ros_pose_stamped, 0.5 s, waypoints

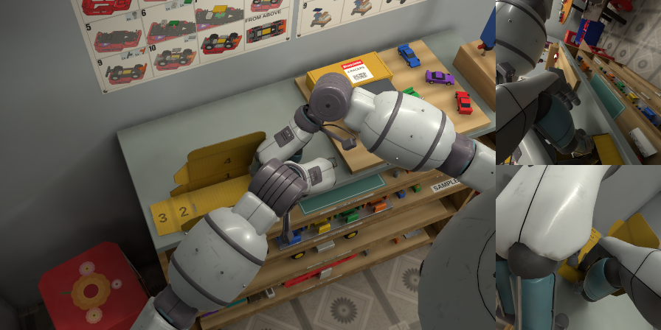R 682 15 824, 6 1 -100, -10 99 0, 1, tips 23 55 151, 30 76 154, 6 75 154. L 640 -24 861, 58 8 -81, -9 100 3, 75, tips 24 -9 153, 30 -105 155, 6 -105 155. Base. Camera 62 267 1863, 53 -16 -83, -28 -96 0
right_pose: {position: {x: 0.6820, y: 0.0148, z: 0.8238}, orientation: {x: -0.051, y: 0.998, z: 0.002, w: 0.030}}
right_gripper: {position: 0.0007}
right_thumb: {thumb_x: 0.0225, thumb_y: 0.0546, thumb_z: 0.1510}
right_index: {index_x: 0.0301, index_y: 0.0759, index_z: 0.1541}
right_middle: {middle_x: 0.0060, middle_y: 0.0754, middle_z: 0.1544}
left_pose: {position: {x: 0.6403, y: -0.0236, z: 0.8606}, orientation: {x: -0.037, y: 0.951, z: 0.029, w: 0.306}}
left_gripper: {position: 0.0754}
left_thumb: {thumb_x: 0.0243, thumb_y: -0.0093, thumb_z: 0.1532}
left_index: {index_x: 0.0299, index_y: -0.1050, index_z: 0.1550}
left_middle: {middle_x: 0.0056, middle_y: -0.1051, middle_z: 0.1545}
base: {forward: 0.0000, left: 0.0000, turn_left: 0.000}

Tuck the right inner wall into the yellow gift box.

right_pose: {position: {x: 0.6798, y: 0.0148, z: 0.8241}, orientation: {x: -0.051, y: 0.998, z: 0.003, w: 0.038}}
right_gripper: {position: 0.0000}
right_thumb: {thumb_x: 0.0225, thumb_y: 0.0685, thumb_z: 0.1450}
right_index: {index_x: 0.0299, index_y: 0.0654, index_z: 0.1500}
right_middle: {middle_x: 0.0058, middle_y: 0.0690, middle_z: 0.1515}
left_pose: {position: {x: 0.5819, y: 0.0078, z: 0.8898}, orientation: {x: -0.122, y: 0.955, z: 0.002, w: 0.270}}
left_gripper: {position: 0.1149}
left_thumb: {thumb_x: 0.0227, thumb_y: 0.0109, thumb_z: 0.1531}
left_index: {index_x: 0.0299, index_y: -0.1259, index_z: 0.1546}
left_middle: {middle_x: 0.0056, middle_y: -0.1261, middle_z: 0.1546}
base: {forward: 0.0000, left: -0.0001, turn_left: 0.000}
